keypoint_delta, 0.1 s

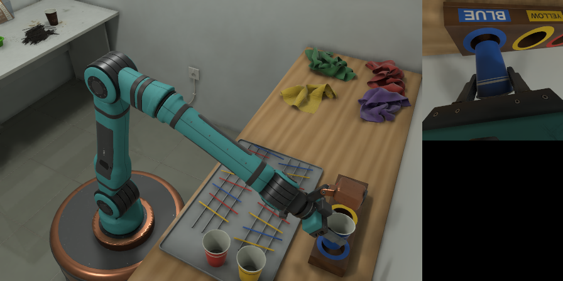R 352 856 582, 80 59 -14, 17 0 98, 63. Camera 977, 0 67 74, 100 0 0

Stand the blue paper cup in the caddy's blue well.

R503507498500499504498499495
